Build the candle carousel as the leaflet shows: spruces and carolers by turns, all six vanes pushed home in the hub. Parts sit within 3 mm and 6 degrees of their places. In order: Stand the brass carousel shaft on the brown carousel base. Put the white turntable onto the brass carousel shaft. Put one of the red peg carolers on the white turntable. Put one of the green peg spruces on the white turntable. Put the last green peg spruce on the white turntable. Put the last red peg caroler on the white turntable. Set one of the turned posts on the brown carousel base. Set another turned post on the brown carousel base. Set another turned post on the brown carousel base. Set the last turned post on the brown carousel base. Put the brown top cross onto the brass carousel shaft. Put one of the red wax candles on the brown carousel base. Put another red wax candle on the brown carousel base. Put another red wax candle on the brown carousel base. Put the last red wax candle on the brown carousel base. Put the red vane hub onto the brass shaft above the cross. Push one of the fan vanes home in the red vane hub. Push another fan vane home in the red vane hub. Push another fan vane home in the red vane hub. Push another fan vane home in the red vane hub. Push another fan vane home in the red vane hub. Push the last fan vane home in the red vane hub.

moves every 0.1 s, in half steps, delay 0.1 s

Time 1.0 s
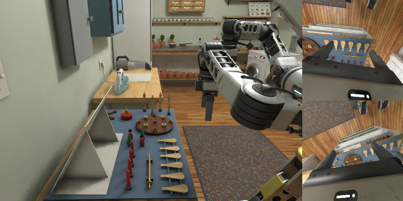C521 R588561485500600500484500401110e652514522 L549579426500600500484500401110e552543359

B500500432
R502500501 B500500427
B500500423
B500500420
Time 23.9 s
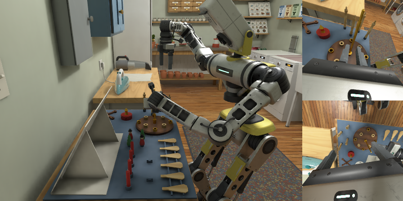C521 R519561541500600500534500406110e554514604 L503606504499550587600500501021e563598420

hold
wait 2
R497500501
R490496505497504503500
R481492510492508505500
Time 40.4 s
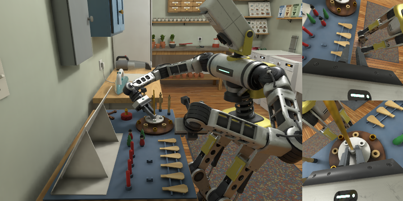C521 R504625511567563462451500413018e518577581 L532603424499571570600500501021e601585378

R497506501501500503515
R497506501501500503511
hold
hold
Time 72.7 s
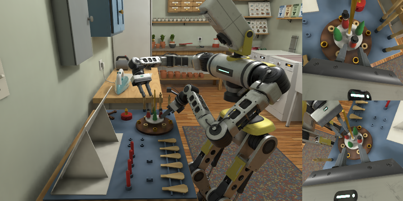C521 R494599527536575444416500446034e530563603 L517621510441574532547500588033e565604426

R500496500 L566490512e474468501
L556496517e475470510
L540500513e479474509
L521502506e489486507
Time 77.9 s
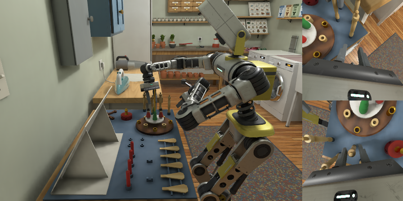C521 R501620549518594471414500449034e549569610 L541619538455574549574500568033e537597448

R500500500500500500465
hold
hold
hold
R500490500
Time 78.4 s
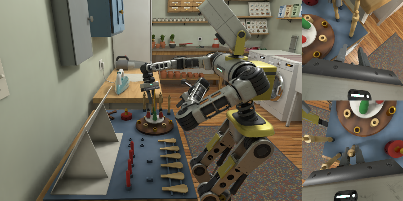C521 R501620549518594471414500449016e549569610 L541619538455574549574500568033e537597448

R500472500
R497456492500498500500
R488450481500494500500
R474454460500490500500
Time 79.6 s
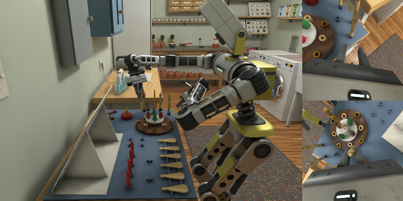C521 R485601516527594477435500424016e525559570 L541619538455574549574500568033e537597448

R528528421499476502500
R533530440499482502500
R529524457500488500500
R516514474500492500500
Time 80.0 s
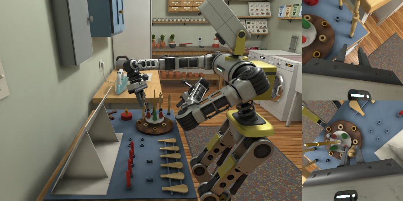C521 R490606500530594482448500414016e524561561 L541619538455574549574500568033e537597448

R508508490
hold
R499500502
hold
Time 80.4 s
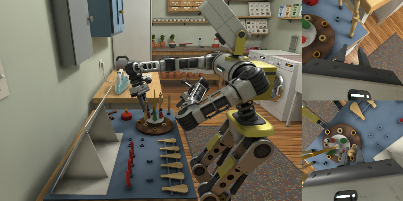C521 R492607498530594483451500413016e524562560 L541619538455574549574500568033e537597448

hold
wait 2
R500510500
R499520502
R499522502501498498500
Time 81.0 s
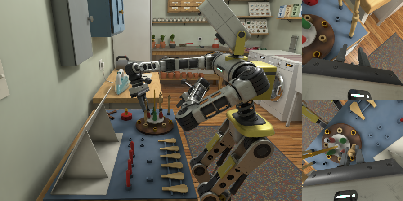C521 R492609498530594483451500413016e524562560 L541619538455574549574500568033e537597448

R499518502
R500518500
R500518500
R500516500
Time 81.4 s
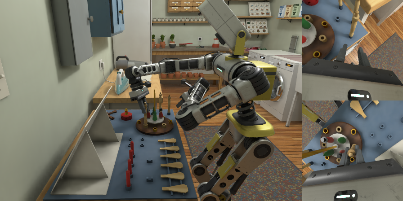C521 R492613499531594484451501413016e524564560 L541619538455574549574500568033e537597448

R500514500
R500508500
hold
hold
R500502500500500500519
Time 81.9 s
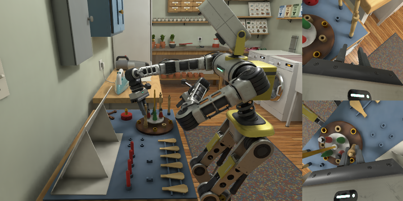C521 R492615499531594484451501413016e525565560 L541619538455574549574500568033e537597448

hold
R500502500
hold
R497490501
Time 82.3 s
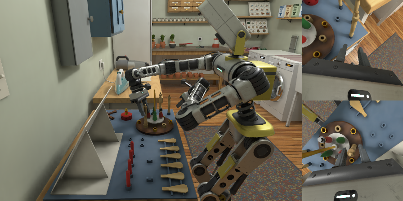C521 R492615499531594484451501413035e525566560 L541619538455574549574500568033e537597448

R492470505
R484450509
R481440510
R482438514502502501500
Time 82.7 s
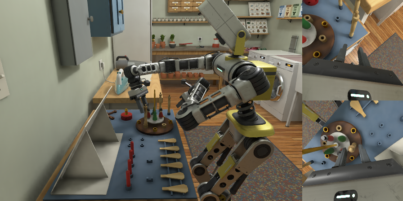C521 R489608500531594484451501413035e524561559 L541619538455574549574500568033e537597448

R483440523501504503500
R487450546502508505500
R494466577507516509500
R500480601511522511500
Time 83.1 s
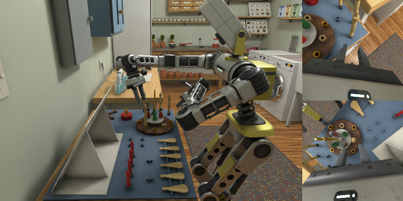C521 R486596507527595484447501415035e525555566 L541619538455574549574500568033e537597448

R503484610510524512500
R505488611510526512500
R506492614512526513500
R506502614513526511500
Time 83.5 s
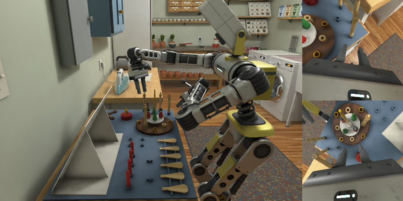C521 R486593530515598487432501426035e531554588 L541619538455574549574500568033e537597448

R504514613513526511500
R505530607513526511500
R504544598513526511500
R504546579512522509500
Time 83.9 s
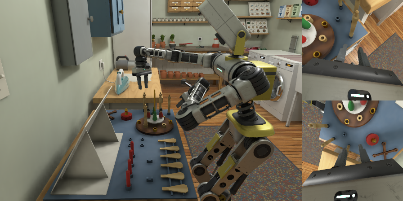C521 R487596551505600493421500439035e539555600 L541619538455574549574500568033e537597448

R503538555511516506500
R501526530
hold
hold
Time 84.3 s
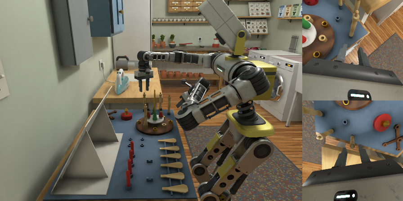C521 R487604564500600500414500449035e545558607 L541619538455574549574500568033e537597448

R500500500500502500500
hold
R500500500
hold
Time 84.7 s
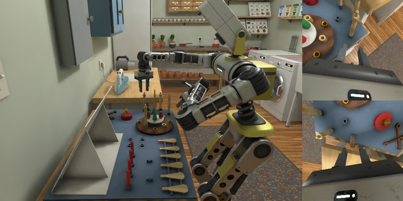C521 R487605564500600500414500450035e545558607 L541619538455574549574500568033e537597448

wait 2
R501522498
R501542498
R502556501
R502554501502500501500
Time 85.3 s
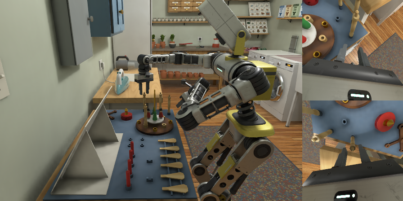C521 R488612564500600500414500450035e545561608 L541619538455574549574500568033e537597448

R502548501
R500538500
R500522500
hold
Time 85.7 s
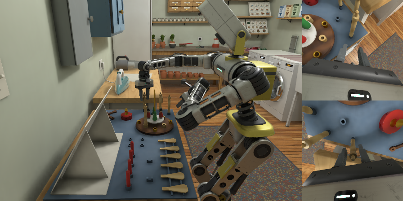C521 R488620564500600501414500449035e545564607 L541619538455574549574500568033e537597448

hold
hold
R500500500500500500465
hold
hold
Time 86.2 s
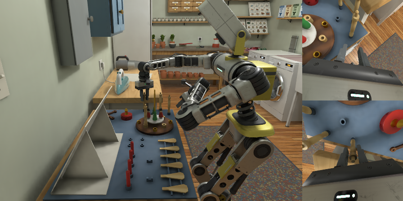C521 R488620564500600501414500449017e545564607 L541619538455574549574500568033e537597448

hold
R500488500
R500470500
R499456491e496478499
R502454473500504500500e485476488
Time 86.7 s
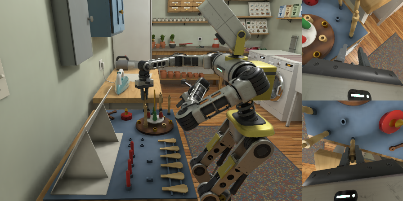C521 R488616564500600501414500450016e545561607 L541619538455574549574500568033e537597448

R503460446500510500500
R504470420500514500500
R504476403500518500500
R505480397500520500500
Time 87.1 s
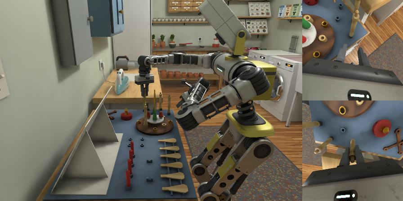C521 R489608551500600501410500456016e538559600 L541619538455574549574500568033e537597448

R504488399498518499500
R504498403498518499500
R504506420500514500500
R502508443499510502500
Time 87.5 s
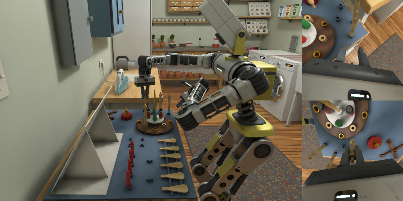C521 R490606530500600500405500469016e531559587 L541619538455574549574500568033e537597448

R502508467497506501500
R501504485
hold
hold
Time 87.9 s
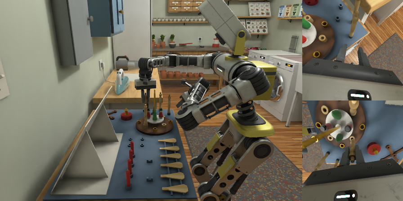C521 R491608524500600500404500473016e530559584 L541619538455574549574500568033e537597448

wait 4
R502510501503500499500
R504518501
R504522501501500498500
R502518501
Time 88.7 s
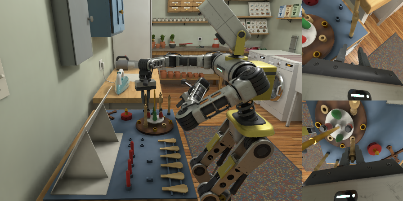C521 R491610524500600501404501473016e530561584 L541619538455574549574500568033e537597448

R500518500
R500518500
R500518500
R500514500
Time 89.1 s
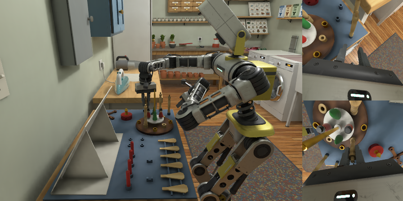C521 R491613524501600500404501473016e530562584 L541619538455574549574500568033e537597448

R500508500
hold
R500502500
hold
R500502500501500498519
hold
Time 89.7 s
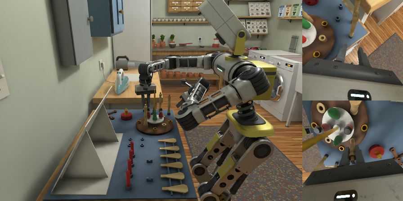C521 R491615524501600501404501473016e530563584 L541619538455574549574500568033e537597448

R500502500500500500500
hold
R500496500 L499498497
R500478500 L492494482498500499500
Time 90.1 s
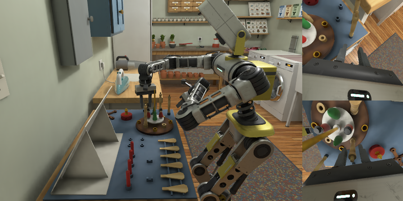C521 R491615524501600501404501473035e530563584 L541619538455574549574500568033e537597448

R500458500 L484488462497500497500
R500444500 L476480440494502493500
R500438500 L468472421492502493500
R503436503500502500500 L463470411492500493500
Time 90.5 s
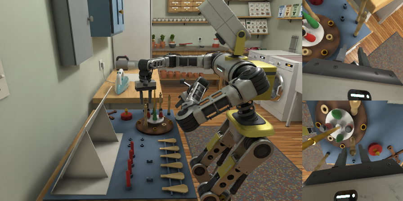C521 R491608524501600501404501473035e530559584 L538617530457577547574500567033e536595440

R514442509500506500500 L462468409490500492500
R540464530500516500500 L463468407490502492500
R565486548500524500500 L463468407489502494500
R581502558500530500500 L463470407490500492500
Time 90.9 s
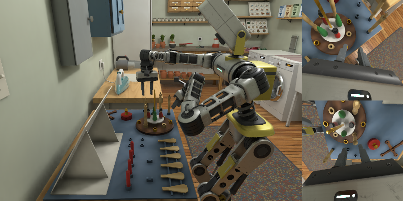C521 R495597527501600500402501478035e531554588 L531610511462582543575500567033e537588421

R588506561500532500500 L460468408490500492500
R589508564500532500500e560500578 L460468408490500492500
R587508563501532498500 L461468406490500492500
R581516558501532498500 L463470407490502492500
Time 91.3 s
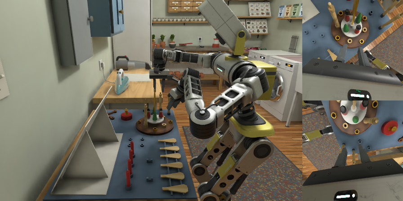C521 R515597542499600500400499503035e545555608 L522602488467587537575500566033e545577398

R567526549500530500500 L463470407490502492500
R544534531500524500500 L461468406490500492500
R520534514501518498500 L463468407490500492500
R506522502 L463470411492500493500
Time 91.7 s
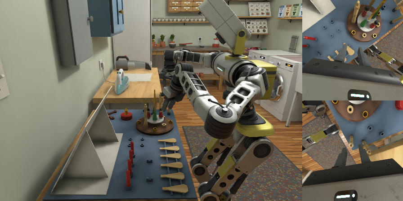C521 R526603550499600500403499523035e555558616 L514595468473591531576500566033e555569387

L467474419492500493500
L474478439493500495500
L483486459494500498500
L491494479
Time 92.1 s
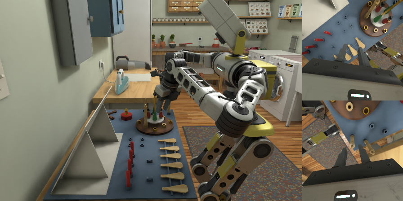C521 R527604551500600500403500525035e555558616 L509590454477593527576500565033e558566383

hold
L500500500500500500500
L500500500
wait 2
R502522501
